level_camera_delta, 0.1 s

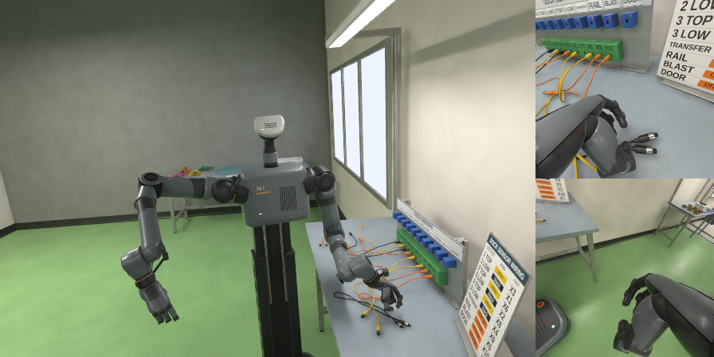R -382 656 992, 10 91 40, 50 31 -81, 12, tips 18 26 107, 26 66 109, 6 44 75, -13 40 67. L 417 806 1139, 17 88 -44, -70 -20 -69, 12, tips 17 -27 108, 26 -66 109, 6 -44 75, -13 -40 67. Base. Camera 849, -2 22 98, 100 9 0

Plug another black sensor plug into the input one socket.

R500500500500500500501t500500500i500500500m500500499r500500501 L501502496500503500501t499501501i500500500m500500499r500500500
